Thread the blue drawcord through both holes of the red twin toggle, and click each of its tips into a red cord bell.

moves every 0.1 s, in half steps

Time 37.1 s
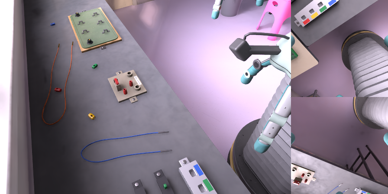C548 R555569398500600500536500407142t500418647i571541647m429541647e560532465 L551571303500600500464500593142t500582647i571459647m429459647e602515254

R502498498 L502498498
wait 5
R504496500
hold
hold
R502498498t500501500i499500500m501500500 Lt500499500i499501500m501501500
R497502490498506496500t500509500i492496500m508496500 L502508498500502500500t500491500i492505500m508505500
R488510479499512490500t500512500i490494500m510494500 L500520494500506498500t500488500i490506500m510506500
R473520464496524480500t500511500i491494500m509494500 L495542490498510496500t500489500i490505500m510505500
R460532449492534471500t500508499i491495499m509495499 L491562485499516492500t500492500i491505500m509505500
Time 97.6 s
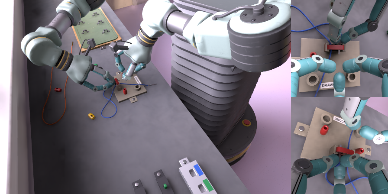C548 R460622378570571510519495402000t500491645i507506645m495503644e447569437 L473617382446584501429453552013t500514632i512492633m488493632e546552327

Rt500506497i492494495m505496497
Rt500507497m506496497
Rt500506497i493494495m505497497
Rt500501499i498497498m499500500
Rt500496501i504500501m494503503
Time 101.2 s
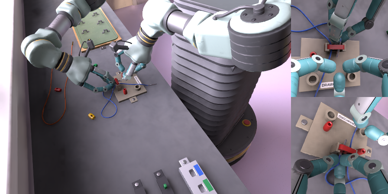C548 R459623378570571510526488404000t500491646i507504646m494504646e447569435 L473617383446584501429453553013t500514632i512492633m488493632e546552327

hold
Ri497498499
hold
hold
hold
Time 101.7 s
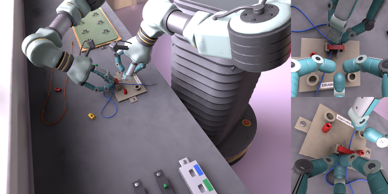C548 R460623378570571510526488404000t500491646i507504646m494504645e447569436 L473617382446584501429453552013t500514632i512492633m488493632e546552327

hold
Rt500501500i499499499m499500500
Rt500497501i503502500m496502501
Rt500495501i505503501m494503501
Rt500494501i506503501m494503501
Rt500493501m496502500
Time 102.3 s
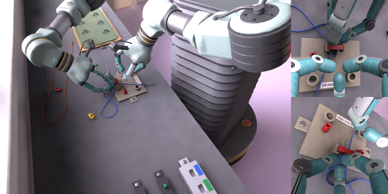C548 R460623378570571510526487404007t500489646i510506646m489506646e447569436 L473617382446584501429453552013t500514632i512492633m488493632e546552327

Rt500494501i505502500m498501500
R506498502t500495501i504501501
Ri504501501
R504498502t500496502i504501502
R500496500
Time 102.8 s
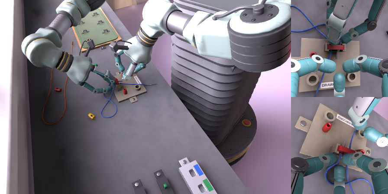C548 R460623378570571510526487404013t500485646i511507646m487507646e447569436 L473617382446584501429453553013t500514632i512492633m488493632e546552327

R498496500i504501502
R496496498t500500501i504500501
R494496498t500502499
R494496498t500503499i501500500
Ri498500499
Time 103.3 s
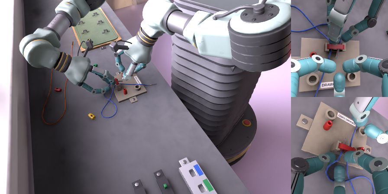C548 R458623378570571510526488404016t500484647i515508647m487507646e447568434 L473617383446584501429453553013t500514632i512492633m488493632e546552327

hold
hold
hold
R502490502i499499500 L502500500496500498500
R498484504 L500504502490498497500
R493474507 L498510504482496495500
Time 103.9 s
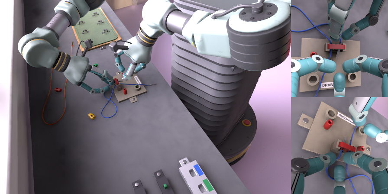C548 R457622377570571510526488404013t500485647i513507646m487507646e447567434 L473617382447585500428455553013t500514632i512492633m488493632e545551328

R489464511 L496516506474494494500
R485452515 L492522505471492492500
R483444515 L490526505469492491500
R483444515 L490528503473494492500
R485450513 L490526501478496494500
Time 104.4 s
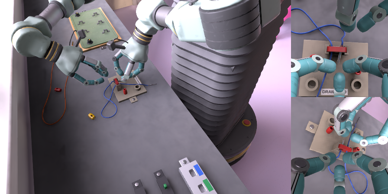C548 R454614380570571510526487404013t500485647i513507646m487507646e444562437 L471621383451586483424468557013t500514632i512492633m488493632e535548339

R489460509 L492522497
R494472505 L492518495494498500500
R498482504 L494512496
L496508498
hold
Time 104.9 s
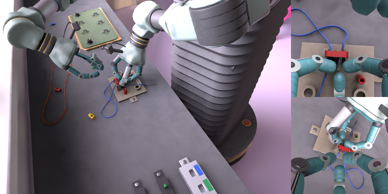C548 R452608381570571510526488404013t500485647i513507646m487507646e443558438 L469626382453585476422474558012t500514632i512492633m488493632e532549343

hold
hold
Rt500497500i503502500m497502500 Lt500495500i496503500m503502501
hold
L502500500t500495500i496503500m503502501
L502498502t500496500i496503500m504503500
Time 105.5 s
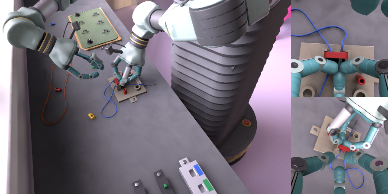C548 R451608381570571510526488404018t500483647i515508646m485509646e443558438 L469626382454585476422474558005t500510632i509494633m491494632e532549343

R506496502498500500500 Lt500500501i496503500m504503500
R508496503 Lt500501500i500501499m504503500
R512494503494502496500 L502498502t500499499i498502498m501501499
R520490504491504493500 Lt500496497i496503496m504502496
R528484506485506489500 L506498504t500495497i494504496m505502496
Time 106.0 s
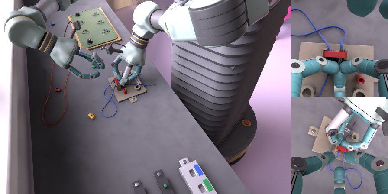C548 R453608381571570507525485404020t500482647i516509646m484509646e443559440 L469626382453585475422474558001t500509633i508495633m494497633e532549343

R536480507481506486500 L511498507t500496498i496503497m503502497
R539476509479508484500 L519496510m503502498
R542474507477508482500 L525492512
R544474508476508480500 L533488515
R544474508476508480500 L539486517
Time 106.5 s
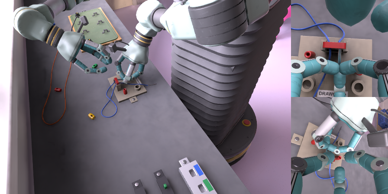C548 R459604382578563495519470406020t500482647i516509646m484509646e442567451 L471626384453585476423474558000t500508632i507495633m494497632e532549343

R540476507477508482500e511548539 L545484520500502500500
R536478507479506484500 L551482520500504500500i496503497
R528484506485504489500 L559480519500510500500
R522488504489504491500 L567480515500516500500m503502498e512476481
L570478508500526500500e518460471
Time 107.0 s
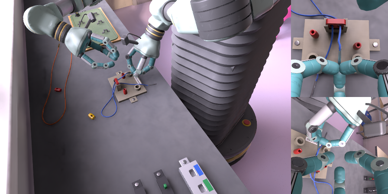C548 R466600383584552483510455411020t500482647i516509646m484509646e444575458 L482622388452585478425474561000t500508633i507495633m494497632e533545341

R508494501 L566478499500534498500e525450464
L551472490500540498500i495503497e536452453
L532470482500544498500e547456446
L506464474500546498500m504502497e555458440
L485462467500546498500e557460444
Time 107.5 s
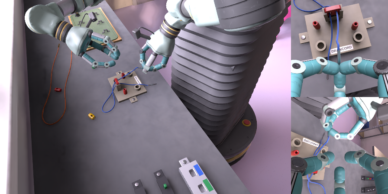C548 R467599383584550482509453412020t500482647i516509646m484509646e444575459 L491617387449585492445474579000t500508633i507495633m495497632e540535332

L473464466500542498500t500496498i496504497e552464452
L469464467502538500500e543462465
L474470476502528500500e532472475
L481478482502520500500e521478484
L491486491i495505496
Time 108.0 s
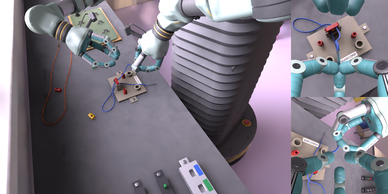C548 R467599383584551482509453412020t500482647i516509646m484509646e444575459 L486612381449586504465474590000t500508633i507495633m494497632e548528325

hold
L502496498
hold
hold
hold
R508498499502498504500
